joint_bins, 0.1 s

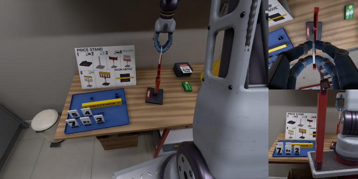R joints 14 26 95 -1 60 101, 753 -143 1172, 0 -1 -100, -42 -91 1, 0, tips 18 -6 146, 18 8 146, -18 8 146, -18 -6 145. Torso joints 534. Base. Head -17 47. Camera 213 167 1505, 65 -19 -73, -29 -96 0

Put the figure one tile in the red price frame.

129 129 128 128 127 129 0 128 128 128 128 128 128 128 128 128 128 128 128 128 128 128 128 128 128
